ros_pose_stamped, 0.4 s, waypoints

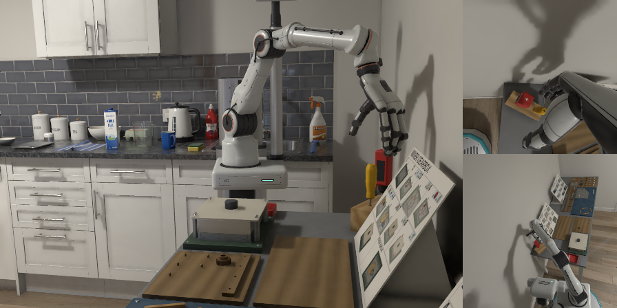R 555 412 261, -23 -26 -94, 65 67 -34, 118, tips 21 -3 177, 30 136 178, 6 136 178, -18 137 173, -39 138 151. Base. Camera 1970 43 471, -98 -4 -17, -4 100 -2
pose: {position: {x: 0.5549, y: 0.4124, z: 0.2607}, orientation: {x: -0.369, y: -0.913, z: 0.164, w: 0.058}}
gripper: {position: 0.1180}
thumb: {thumb_x: 0.0211, thumb_y: -0.0031, thumb_z: 0.1770}
index: {index_x: 0.0299, index_y: 0.1361, index_z: 0.1782}
middle: {middle_x: 0.0056, middle_y: 0.1363, middle_z: 0.1779}
ring: {ring_x: -0.0177, ring_y: 0.1368, ring_z: 0.1727}
little: {little_x: -0.0390, little_y: 0.1378, little_z: 0.1505}
base: {forward: 0.0000, left: 0.0000, turn_left: 0.000}

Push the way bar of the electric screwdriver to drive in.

pose: {position: {x: 0.5563, y: 0.4600, z: 0.2697}, orientation: {x: -0.333, y: -0.917, z: 0.205, w: 0.075}}
gripper: {position: 0.1185}
thumb: {thumb_x: 0.0212, thumb_y: -0.0036, thumb_z: 0.1769}
index: {index_x: 0.0300, index_y: 0.1359, index_z: 0.1780}
middle: {middle_x: 0.0056, middle_y: 0.1361, middle_z: 0.1779}
ring: {ring_x: -0.0178, ring_y: 0.1372, ring_z: 0.1727}
little: {little_x: -0.0392, little_y: 0.1386, little_z: 0.1503}
base: {forward: 0.0000, left: 0.0001, turn_left: -0.001}
